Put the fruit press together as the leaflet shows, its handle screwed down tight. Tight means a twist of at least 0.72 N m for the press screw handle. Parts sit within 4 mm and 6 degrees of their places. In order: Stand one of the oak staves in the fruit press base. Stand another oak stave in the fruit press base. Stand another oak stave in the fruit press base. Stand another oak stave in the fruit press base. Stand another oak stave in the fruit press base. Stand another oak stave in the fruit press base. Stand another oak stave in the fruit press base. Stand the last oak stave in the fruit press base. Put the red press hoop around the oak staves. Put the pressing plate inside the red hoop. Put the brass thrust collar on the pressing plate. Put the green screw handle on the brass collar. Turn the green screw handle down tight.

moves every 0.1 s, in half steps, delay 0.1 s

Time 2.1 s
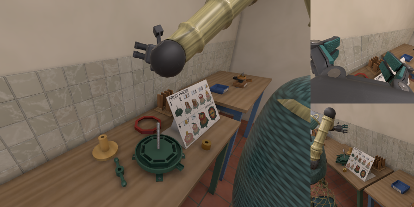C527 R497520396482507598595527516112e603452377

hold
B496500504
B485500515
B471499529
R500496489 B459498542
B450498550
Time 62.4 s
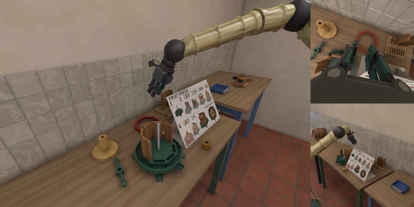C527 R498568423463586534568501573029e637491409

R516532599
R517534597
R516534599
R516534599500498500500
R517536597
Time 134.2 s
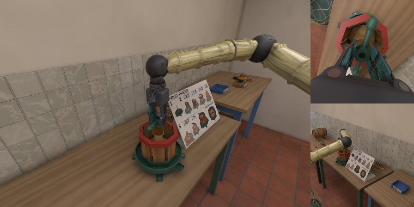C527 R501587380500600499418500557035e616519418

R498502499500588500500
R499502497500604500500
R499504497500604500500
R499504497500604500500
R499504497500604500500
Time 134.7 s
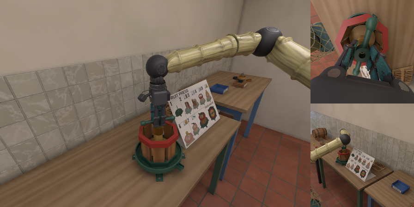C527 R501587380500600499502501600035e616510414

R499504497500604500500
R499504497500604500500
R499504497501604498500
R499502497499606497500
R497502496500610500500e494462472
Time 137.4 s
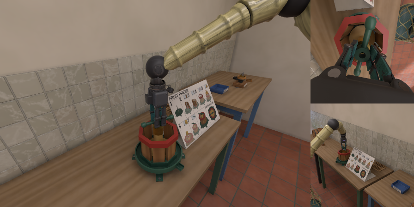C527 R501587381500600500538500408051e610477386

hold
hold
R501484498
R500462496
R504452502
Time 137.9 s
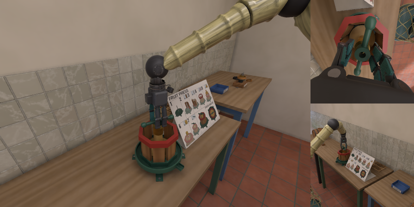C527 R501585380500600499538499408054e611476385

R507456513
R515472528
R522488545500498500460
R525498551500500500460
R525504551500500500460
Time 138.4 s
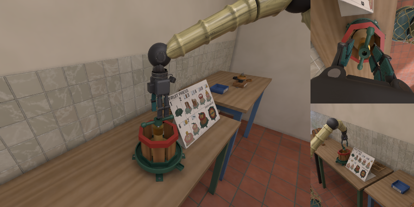C527 R506577389500600499539500408040e618475388

R518518539500500500460
R510536523
R504546509
R502544501
R501528498
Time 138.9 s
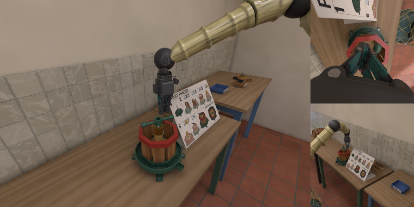C527 R509586395500600499539499408000e619479392

hold
hold
hold
hold
R525500491
R552498478
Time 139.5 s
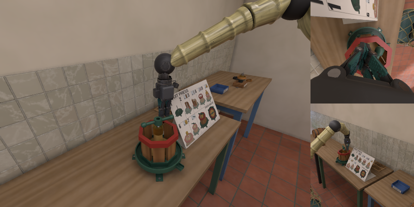C527 R509588395500600499539499408000e620478392

R564496454
R558498431
R528500411
R494500402
R461500410
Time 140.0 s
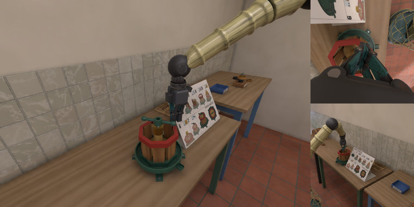C527 R521587375499600500538500408000e625469385

R432500426
R412500452e419520478
R401502478e417532486
R395502502e419542492
R393502523e422548498
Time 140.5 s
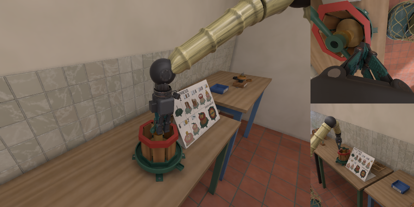C527 R500588365501600500538499408000e603475379

R404500551e435552509
R422502577e452552518
R460502594e483542529
R499500601e512526538
R538500592e541506542
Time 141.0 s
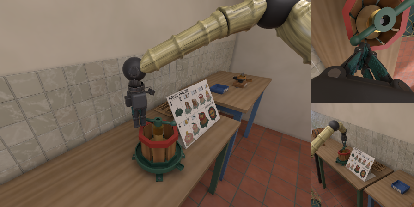C527 R482588385501600499539499408000e594487385

R568502573502500501500e563492539
R589500546
R599500522
R606498496
R608498475
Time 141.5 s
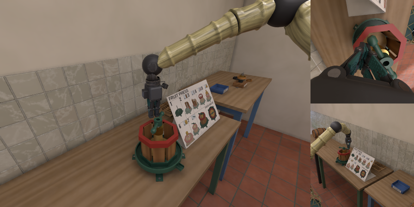C527 R502588396500600500538500408000e615481393

R597500447
R578500423
R540500406
R501500399
R463500406
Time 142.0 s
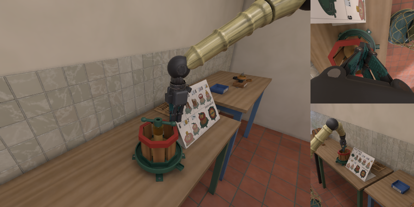C527 R521588378499600500538500408000e625470386

R433500425
R411502454
R401502478
R394502501
R393502523
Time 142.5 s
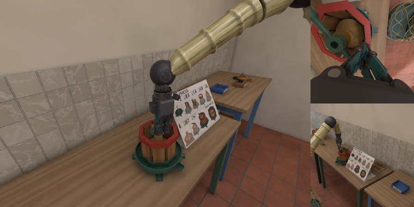C527 R501589365501600500538499408000e603475378

R404502551
R422500577
R459500596
R498502603
R537500594
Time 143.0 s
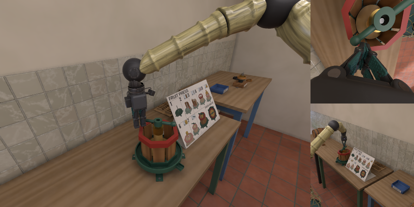C527 R481589383501600499538499408000e594487384

R568500574
R589500546
R599500522
R605500498
R607500477e588462509
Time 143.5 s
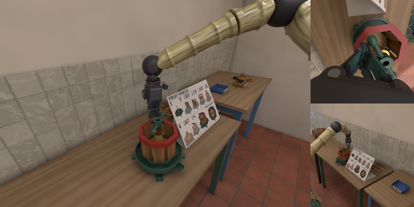C527 R502589396500600500539500408000e615481392

R597498447
R578498423
R538500405
R502502397
R465502407
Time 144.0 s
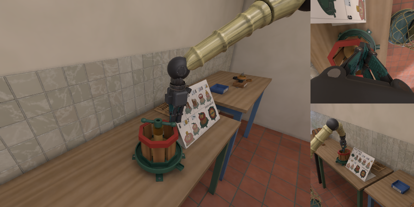C527 R521590376500600500538500408000e624470386

R434500427
R410500451
R399502477
R394500501
R393500523
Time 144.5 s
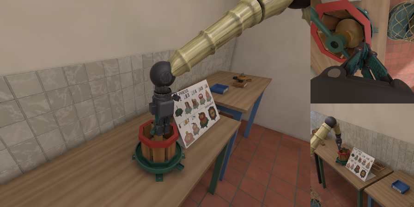C527 R498590365501600500538500408000e603475379

R404502551
R422502577
R459502596
R497502602
R538500592
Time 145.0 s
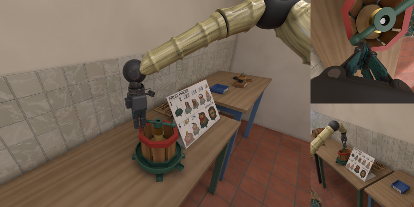C527 R482590386501600499539499408000e593488385

R569500572
R589498546
R599500522
R605500498
R607500477
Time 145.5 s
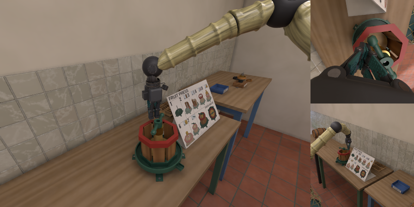C527 R505590396500600500538500408000e614481393

R597498447e574460496
R578500423
R541500404
R502500397
R463500406
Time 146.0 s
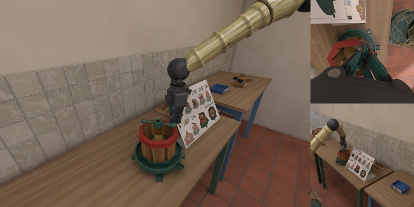C527 R521590378499600500538500408000e624471387

R435500426
R421502452
R421502475
R430500491
R442500499
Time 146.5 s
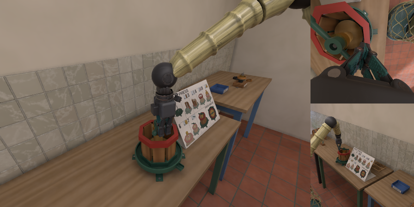C527 R502591364501600500538499408000e606474380

R454500506
R464500508
R469500511
R470500514
hold
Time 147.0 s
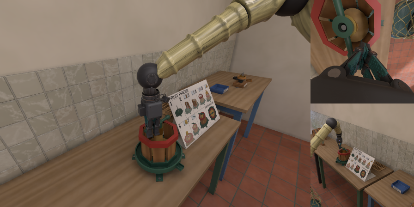C527 R495591364501600499539499408000e599478379

hold
hold
hold
R494500508
R498500508
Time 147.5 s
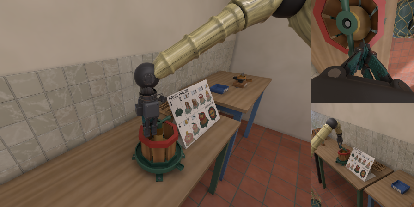C527 R493591365501600499539499408000e599478379

R513500505
R531498500
R539494498
R535486493
R519468494502500501500
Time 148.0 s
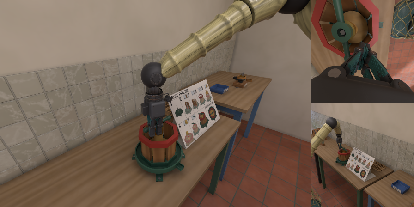C527 R501589364500600500539500408000e605474379

R508452497502500505500
R505448498504500513500
R508452497508500520500
R509454496511500526500
R512456495511500531540e562442454
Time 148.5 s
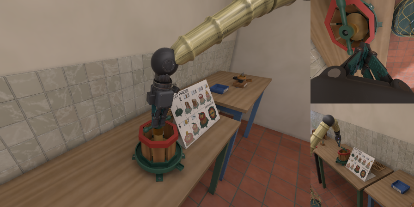C527 R503575363482598507537513408000e617465375

R518458491510500532540e561428421
R523456490510500532540e561424401
R529456488510500528540e561434401
R533458488509500522540e558448415
R529466492504500513540e546468447
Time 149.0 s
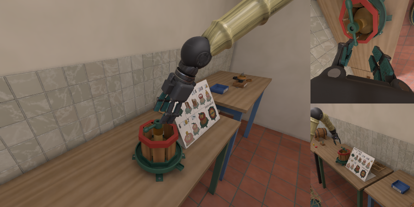C527 R509565361459590515532529410077e633447351

R521476495502500505535e531484475
R508490497e515494492
R501496498e504500500
Re499500502
hold
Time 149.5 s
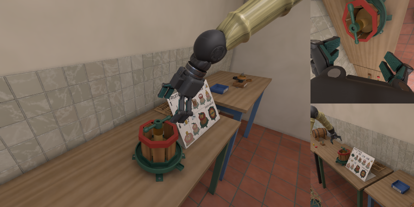C527 R512562360456589515531531410111e638445348

hold
hold
hold
hold
hold
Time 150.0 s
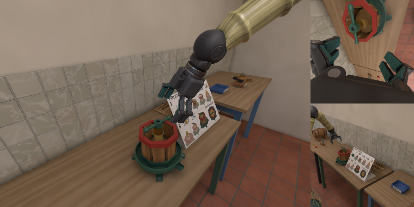C527 R512562360457589515531531410111e638445348

hold
hold
hold
hold
hold
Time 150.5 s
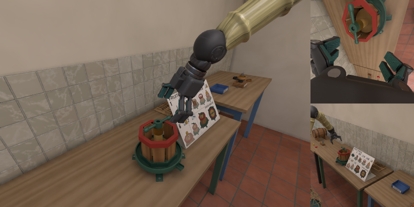C527 R512562360457589515531531410111e638445348

done
